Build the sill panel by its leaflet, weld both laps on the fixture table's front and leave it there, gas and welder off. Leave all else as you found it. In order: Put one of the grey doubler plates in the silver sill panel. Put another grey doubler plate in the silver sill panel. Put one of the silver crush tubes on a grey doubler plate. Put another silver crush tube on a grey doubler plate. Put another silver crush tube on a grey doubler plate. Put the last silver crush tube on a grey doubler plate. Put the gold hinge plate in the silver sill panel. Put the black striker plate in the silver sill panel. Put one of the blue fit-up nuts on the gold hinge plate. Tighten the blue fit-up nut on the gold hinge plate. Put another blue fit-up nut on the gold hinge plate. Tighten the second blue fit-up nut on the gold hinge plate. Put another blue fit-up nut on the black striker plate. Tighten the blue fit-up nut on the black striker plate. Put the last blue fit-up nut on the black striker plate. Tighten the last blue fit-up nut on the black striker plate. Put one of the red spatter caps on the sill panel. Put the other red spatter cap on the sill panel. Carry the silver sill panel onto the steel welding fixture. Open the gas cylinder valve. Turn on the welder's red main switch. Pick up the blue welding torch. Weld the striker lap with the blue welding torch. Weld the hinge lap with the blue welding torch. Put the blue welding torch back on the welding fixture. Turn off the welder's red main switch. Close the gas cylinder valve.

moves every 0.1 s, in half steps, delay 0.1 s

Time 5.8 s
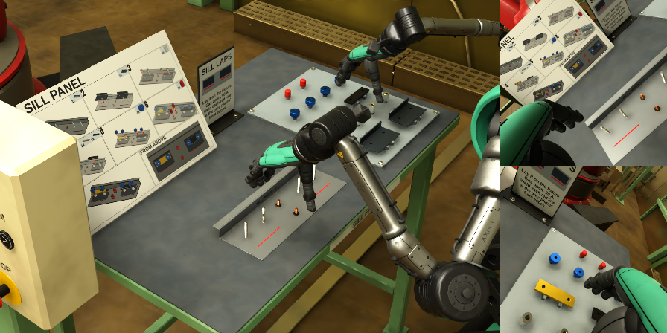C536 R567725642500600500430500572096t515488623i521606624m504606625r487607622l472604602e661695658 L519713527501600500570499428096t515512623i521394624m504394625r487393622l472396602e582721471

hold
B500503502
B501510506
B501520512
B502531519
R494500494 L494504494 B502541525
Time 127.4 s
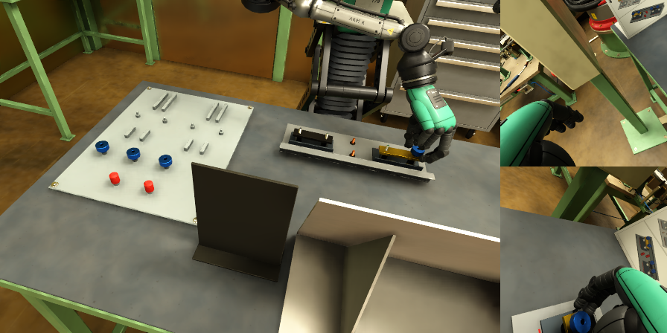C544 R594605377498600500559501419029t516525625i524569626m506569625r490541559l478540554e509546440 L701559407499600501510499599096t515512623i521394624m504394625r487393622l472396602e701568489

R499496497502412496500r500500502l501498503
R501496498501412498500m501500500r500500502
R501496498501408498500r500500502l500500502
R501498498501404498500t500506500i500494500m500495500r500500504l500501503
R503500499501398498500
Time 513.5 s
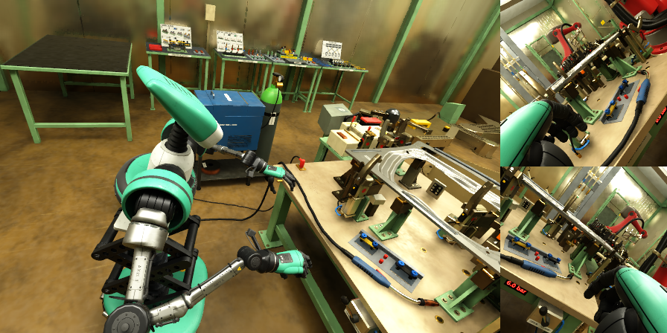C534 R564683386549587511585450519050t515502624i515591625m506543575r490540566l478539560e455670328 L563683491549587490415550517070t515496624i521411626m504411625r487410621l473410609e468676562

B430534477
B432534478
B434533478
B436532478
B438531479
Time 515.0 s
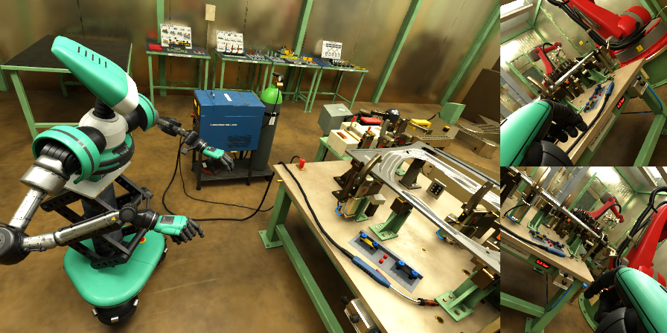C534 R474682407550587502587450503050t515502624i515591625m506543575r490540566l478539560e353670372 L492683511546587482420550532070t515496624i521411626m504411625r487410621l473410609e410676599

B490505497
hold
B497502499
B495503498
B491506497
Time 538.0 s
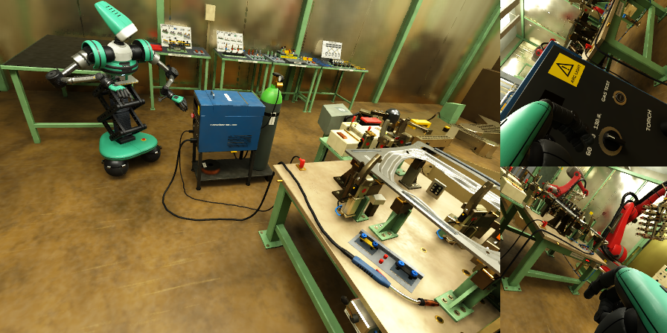C534 R315683681546587480580450466050t515502624i515591625m506543575r490540566l478539560e190670702 L388723779552585508427540556022t515472625i524435625m506434625r490460566l479461560e340681874

L465366451464532522500e499484524
L461366459467532515500e498484523
L458380470472530509500e499486520
L462398479478526503500e499486517
L467426486484520501500e499490513
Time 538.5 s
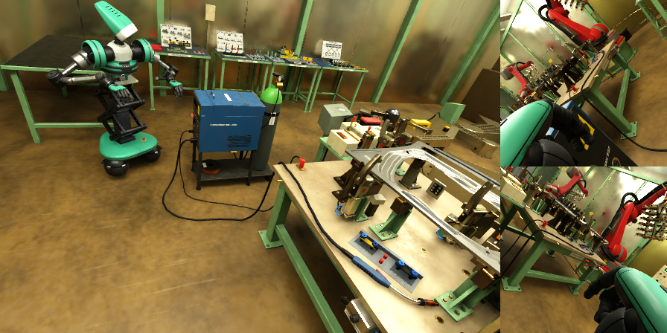C534 R315683681546587480580450466050t515502624i515591625m506543575r490540566l478539560e190670702 L379691767536589472437546563022t515472625i524435625m506434625r490460566l479461560e340677880

L478452493488512501500e498494508
L491478497
L497494499497502499500
hold
hold
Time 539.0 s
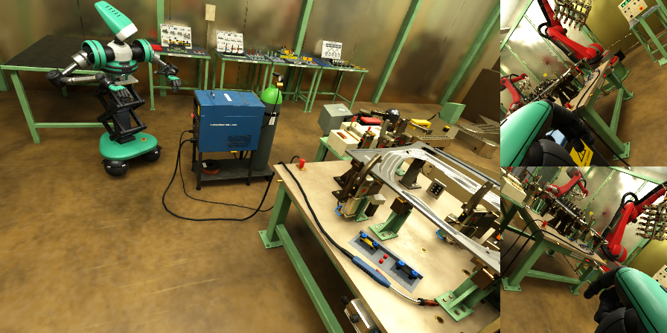C534 R315683681546587480580450466050t515502624i515591625m506543575r490540566l478539560e190670702 L375683765534586463442550564022t515472625i524435625m506434625r490460566l479461560e340675882

hold
R500498500
R500492500 L500492500
R498482501e501492504 L500482500e492496496
R498472501e501484509 L500470500e484488494
R498462501499500498500e501472512 L499462503e481476496
R498458501e501466509 L497458502e483468497
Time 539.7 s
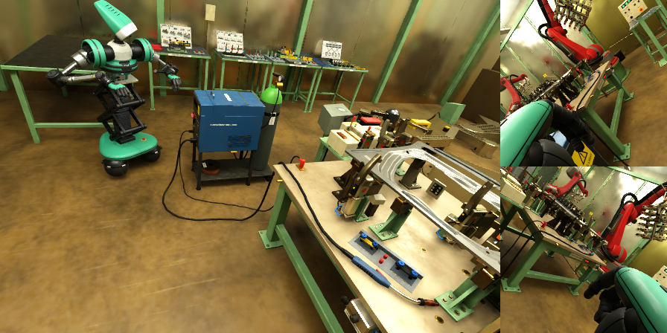C534 R315679681546587480580450466050t515502624i515591625m506543575r490540566l478539560e190669703 L375679765534586462442550564022t515472625i524435625m506434625r490460566l479461560e339674881

R498450501e502460506 L498452501e485464496
R500442500e503456505 L500444500e488462493
R500446500e503458505 L500446500e488460493
R500452500e502458506 L500452500e488460496
R500454500e502458506 L500454500e488458496
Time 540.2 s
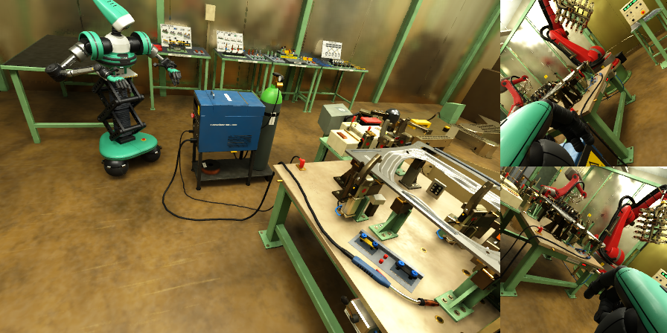C534 R314666681546586480579449466050t515502624i515591625m506543575r490540566l478539560e191659704 L375666765534586462442550564022t515472625i524435625m506434625r490460566l479461560e336665880

R500454500e502456506 L500454500e489458498
R501454502e502458506 L500454500e489458498
R500458500e500458507 L500458500e489458498
R500456500e502458506 L500454500e490458499
R498454501e501456504 L501454502e492458498
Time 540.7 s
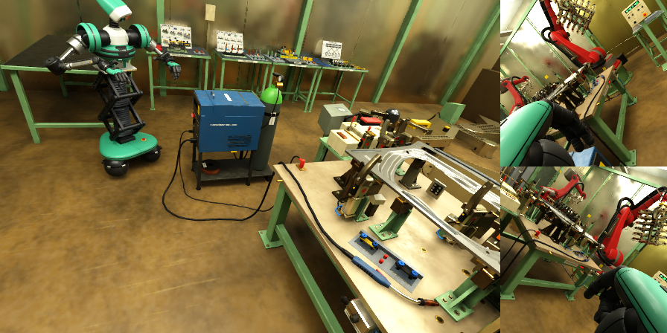C534 R315655681546586480579450466050t515502624i515591625m506543575r490540566l478539560e191648706 L375655765534586462442550564022t515472625i524435625m506434625r490460566l479461560e333655879

R500454500e501458504 L500454500e492460498
R500458500e502460506 L500458500e490460499
R500460500e502460506 L500460500e490458499
R500458500e501458504 L500458500e492458498
R500456500e501458504 L500456500e492458498
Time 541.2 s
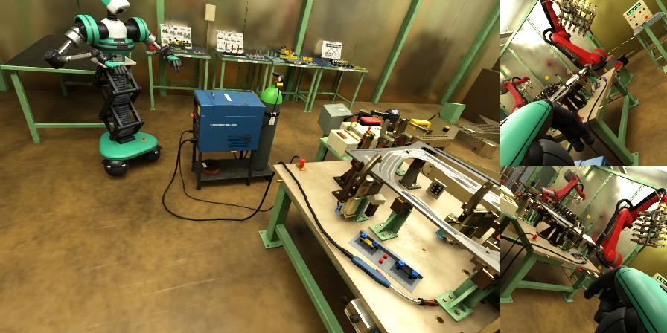C534 R315644681546586480579450466050t515502624i515591625m506543575r490540566l478539560e191637707 L375644765534586463442550564022t515472625i524435625m506434625r490460566l479461560e331644878

R500454500e502456503 L500454500e493458497
R500458500e501458504 L500458500e492458498
R500458500e501458504 L500458500e492460498
R500458500e502458503 L500458500e493460497
R500460500e502458503 L500460500e493460497
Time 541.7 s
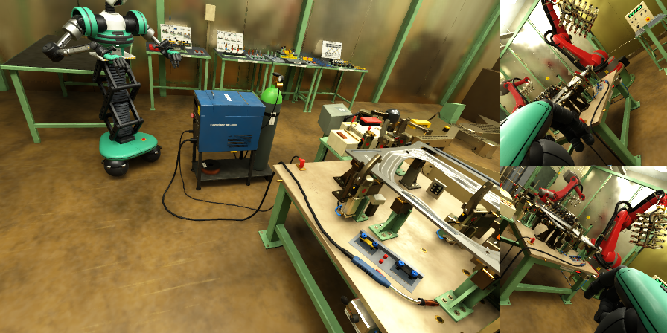C534 R315633681546586480579450466050t515502624i515591625m506543575r490540566l478539560e192627708 L375633765534586462442550564022t515472625i524435625m506434625r490460566l479461560e329634878

R500458500e502458503 L500458500e493460497
R501458502e502458503 L500458500e493460497
R501458502e502458503 L500458500e493460497
R500458500501500502500e502458503 L500460500e493462497
R500456500e502458503 L501456502e492460496
